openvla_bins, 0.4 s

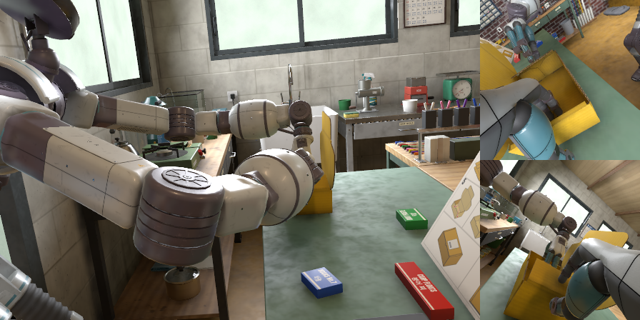R 183 79 1228, 21 63 74, 14 -77 62, 17, tips 22 34 153, 22 89 156, 9 54 92. L 212 85 1464, 10 96 26, 5 -27 96, 70, tips 21 -13 153, 30 -103 155, 5 -103 154. Base. Camera 1280, -9 -97 -23

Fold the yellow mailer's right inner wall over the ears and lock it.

131 139 134 99 115 130 30 128 128 128 129 124 127 128 128 128 128 128 128 128 128 128 150 128 128 128 128 128 128 128 128 128 128 128 128
